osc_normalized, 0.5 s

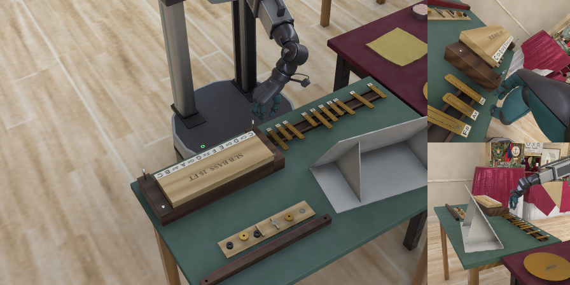R 592 -193 68, -1 0 -100, 0 -100 0, 20, tips 15 30 122, 24 65 123, 6 65 123, -8 32 78, -18 32 70. Base. Camera 1743 -938 1334, -64 30 -71, 48 87 -7

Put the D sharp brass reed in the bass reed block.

[0.133, -0.011, -0.072, 0.000, 0.000, 0.000, 0.57, 0.000, 0.000, 0.000, 0.000, 0.000, 0.000, 0.000, 0.000, 0.000, 0.000, 0.000, 0.000, 0.000, 0.000, 0.000, 0.000, 0.000, 0.000]
